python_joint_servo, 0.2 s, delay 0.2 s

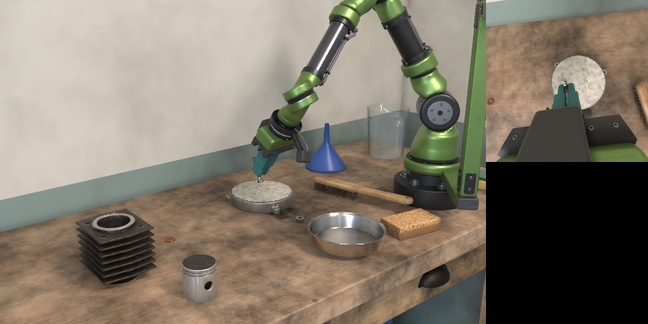R joints 2 25 39 120 -83 62 103, 394 107 96, 42 -36 -83, -63 -78 2, 7. Camera 250 1325 509, 14 -94 -31, -99 -14 -2
arm.servo_j([0.029, 0.434, 0.673, 2.086, -1.449, 1.083, 1.799])
arm.gripper.move(0.007)

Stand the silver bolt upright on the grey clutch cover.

arm.servo_j([-0.166, 0.490, 0.515, 2.244, -1.874, 1.257, 2.205])
arm.gripper.move(0.000)
